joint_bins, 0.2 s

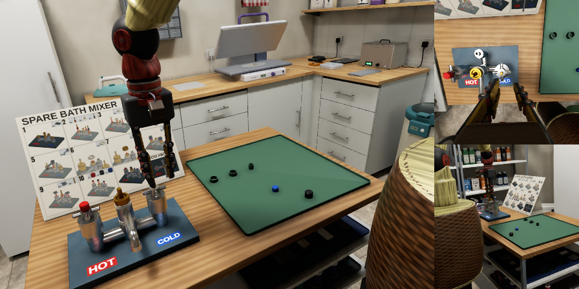R joints -38 22 33 83 0 41 42, 508 376 181, 0 1 -100, -8 -100 -1, 34. Torso joints 371. Base. Camera -20 533 486, 78 -46 -42, -54 -84 -7

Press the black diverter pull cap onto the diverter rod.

138 115 137 146 128 114 118 65 128 128 128 128
